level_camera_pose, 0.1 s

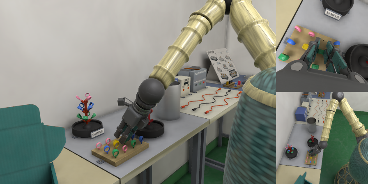R -64 385 818, -45 83 33, 60 1 80, 22. Camera 1261, -1 26 97, 100 2 0
R484596455455583533560501580022

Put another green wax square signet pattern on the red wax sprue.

R484594455455583533560500580020
